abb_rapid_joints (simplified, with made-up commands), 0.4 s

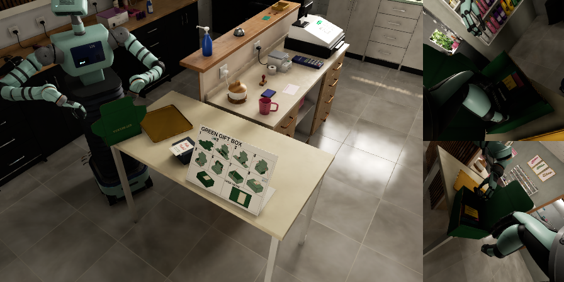R joints 28 72 -33 128 83 -54 14, 403 -195 1035, 17 9 -98, 57 81 17, 26, tips 13 20 105, 18 59 105, 3 58 105. L joints 45 35 -42 99 94 -83 1, 448 55 975, 0 1 -100, -23 97 1, 54, tips 12 -5 105, 17 -71 106, 3 -72 106. Torso joints 343. Base. Camera 2054 -368 2113, -64 40 -65, 55 84 -2
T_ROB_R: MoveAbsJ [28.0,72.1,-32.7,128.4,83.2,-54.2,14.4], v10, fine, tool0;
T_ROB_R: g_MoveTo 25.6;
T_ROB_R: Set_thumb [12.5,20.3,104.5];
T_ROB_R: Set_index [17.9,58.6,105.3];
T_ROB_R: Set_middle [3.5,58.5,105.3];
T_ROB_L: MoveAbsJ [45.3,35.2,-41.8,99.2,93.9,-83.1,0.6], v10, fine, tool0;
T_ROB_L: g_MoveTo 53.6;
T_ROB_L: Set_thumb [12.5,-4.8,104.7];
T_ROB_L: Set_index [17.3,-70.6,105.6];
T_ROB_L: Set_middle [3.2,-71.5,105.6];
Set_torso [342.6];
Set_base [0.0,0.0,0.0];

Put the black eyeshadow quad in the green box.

T_ROB_R: MoveAbsJ [28.1,72.2,-32.7,128.6,83.2,-54.2,14.6], v10, fine, tool0;
T_ROB_R: Set_thumb [12.3,20.3,104.5];
T_ROB_R: Set_index [17.9,58.4,105.3];
T_ROB_R: Set_middle [3.5,58.2,105.2];
T_ROB_L: MoveAbsJ [49.8,23.6,-44.7,86.1,95.7,-83.9,-11.3], v200, fine, tool0;
T_ROB_L: g_MoveTo 38.8;
T_ROB_L: Set_thumb [12.8,-16.6,104.5];
T_ROB_L: Set_index [17.0,-62.3,105.3];
T_ROB_L: Set_middle [3.3,-67.4,105.2];
